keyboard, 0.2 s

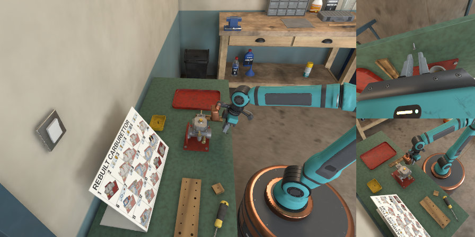R 214 831 842, -25 97 3, -15 -1 -99, 15. Camera 871, -3 66 75, 100 4 0

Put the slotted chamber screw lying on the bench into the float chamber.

> d1 f1
